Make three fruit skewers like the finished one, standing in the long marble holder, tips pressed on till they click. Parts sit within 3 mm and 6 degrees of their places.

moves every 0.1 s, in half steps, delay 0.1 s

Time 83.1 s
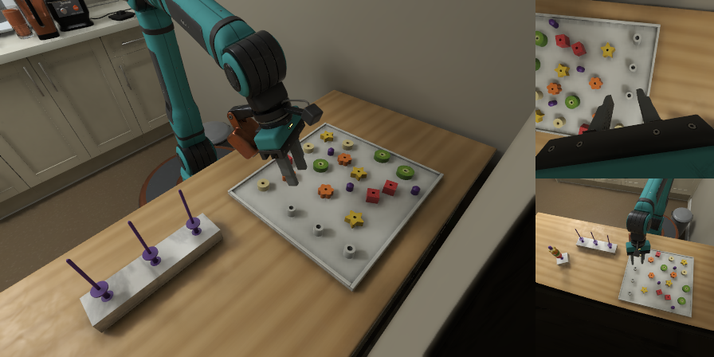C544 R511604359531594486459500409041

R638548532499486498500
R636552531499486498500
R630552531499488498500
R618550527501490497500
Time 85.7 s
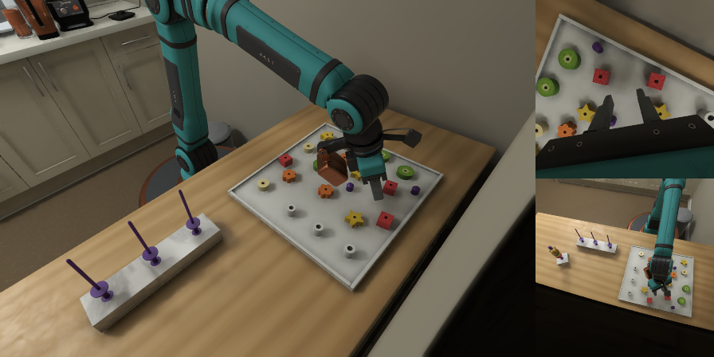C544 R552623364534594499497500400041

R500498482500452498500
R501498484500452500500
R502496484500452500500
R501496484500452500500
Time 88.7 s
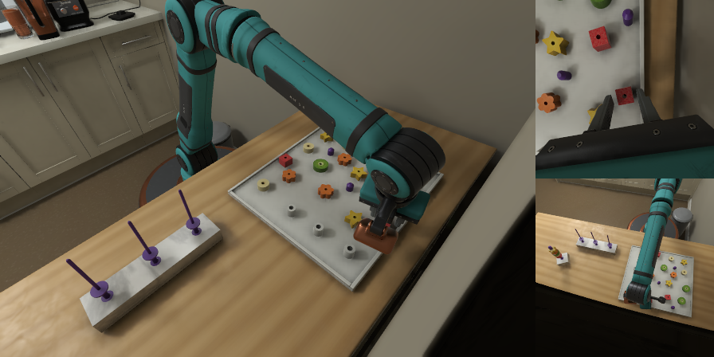C544 R553629349519594528583500444041

hold
hold
R498498501500500500497
hold
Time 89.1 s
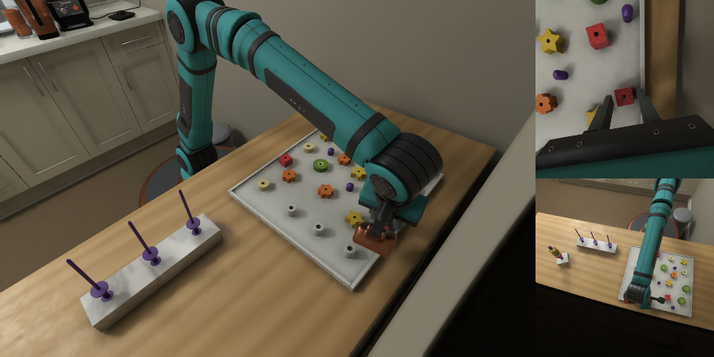C544 R553631349519594528583500444040

R498496501502500499497
hold
R498496501499500498497
hold
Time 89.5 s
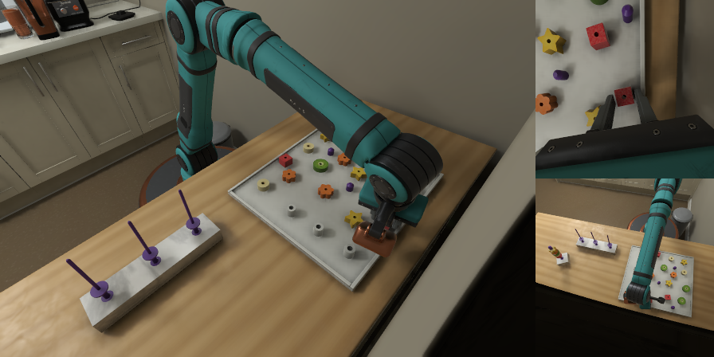C544 R553630349519594529583500444032

R498498501500500500497
hold
R500498500500500500497
hold
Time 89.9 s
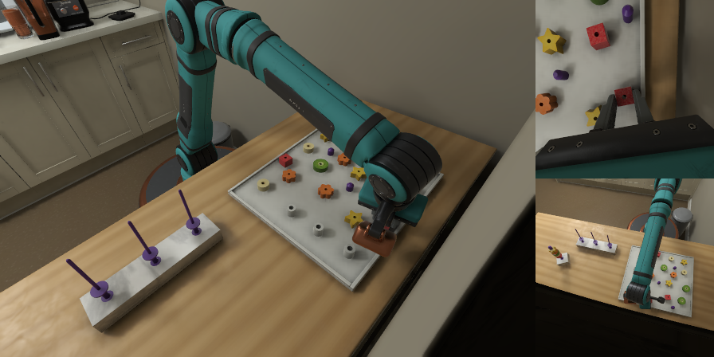C544 R553630349519594529583500444028

R499498503500500500497
hold
hold
R498498501
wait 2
R496482501
R490462500
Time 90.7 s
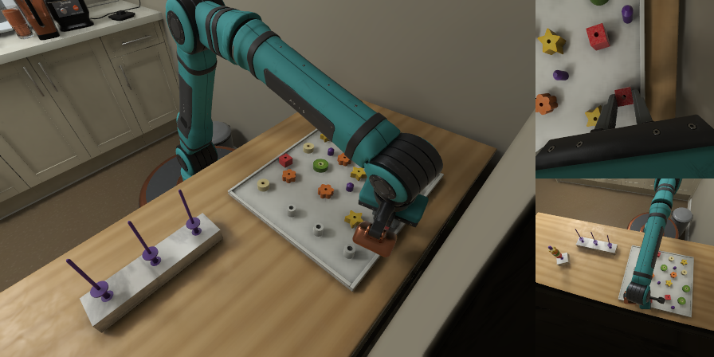C544 R553630349519594529583500444027

R471438496500508500500
R449424489499518498500
R419418481499532498500
R396422477500540500500
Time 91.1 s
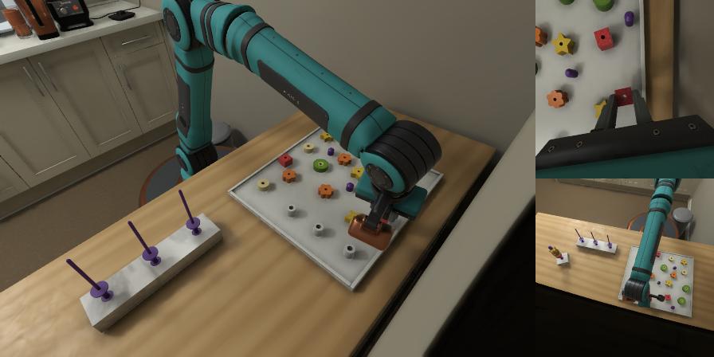C544 R548621348521594527579500439027

R379432475500544500500
R374444472500548500500
R375454472499548501500
R377460473499550502500
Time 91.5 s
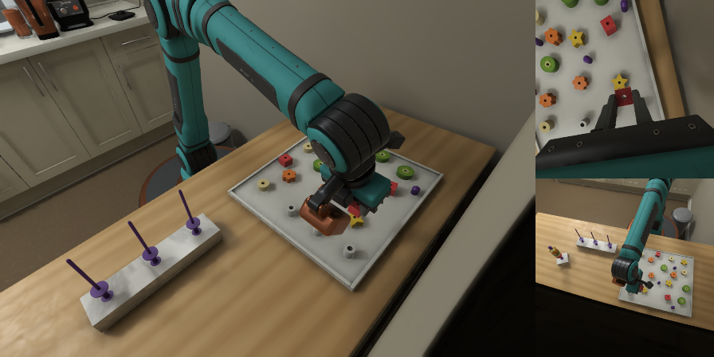C544 R529610343528594521561500421027

R381464474499550502500
R384468476500550500500
R387470475500550500500
R388472476499550502500
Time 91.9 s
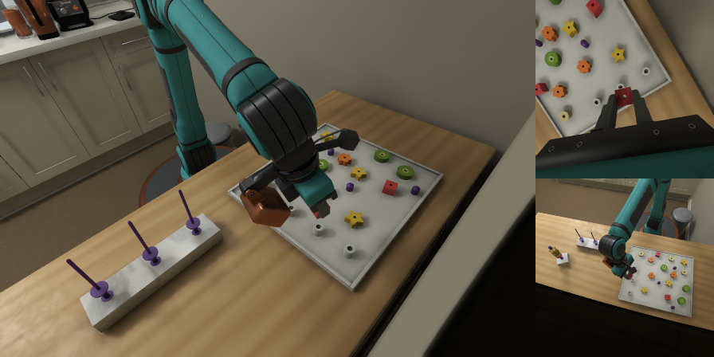C544 R509605339533594512536500407027

R389470477499550502500
R393472476499550502500
R393470476500550502500
R392472476500550502500
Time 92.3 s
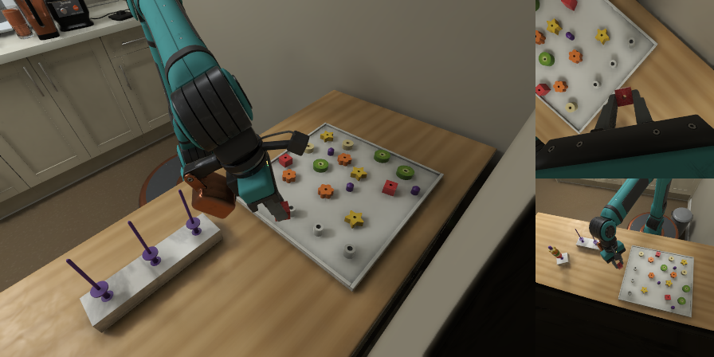C544 R491600334535594503507500400027

R391470478500550500500
R389470478500550500500
R387470476500548500500
R384470476498548502500
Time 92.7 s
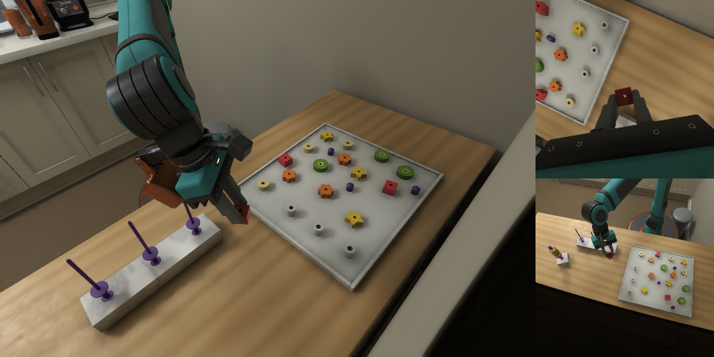C544 R473596330534594493479501402027

R380470475499550502500
R376468474499550503500
R369468471501550502500
R367468471501548502500
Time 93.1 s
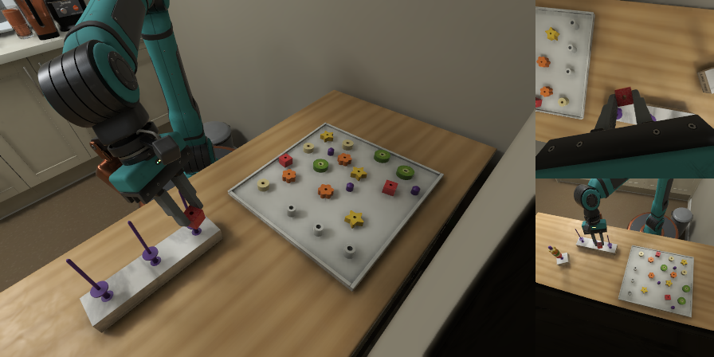C544 R453591325530594484452500412027

R370468473500544500500
R378472475498538501500
R396478478498528501500
R419486484498518501500
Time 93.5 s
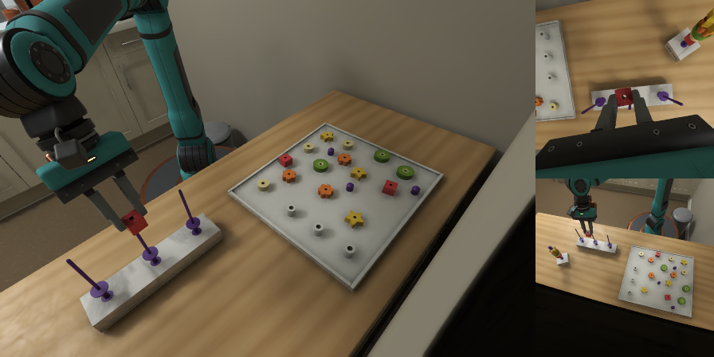C544 R432587320526594477432501427027

R445494489
R467500496
R484500499
hold
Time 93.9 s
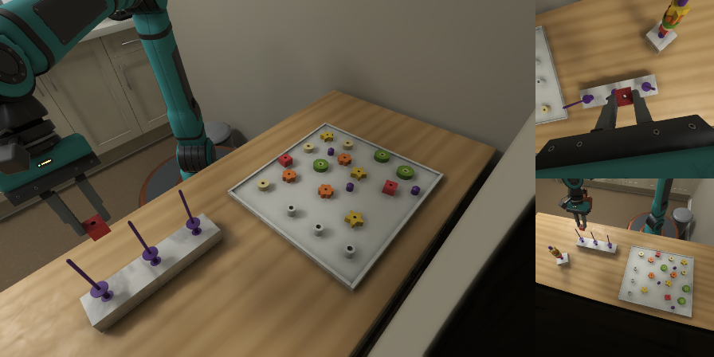C544 R422586318524594475428500430027

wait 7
R501496504
hold
hold
R487498490
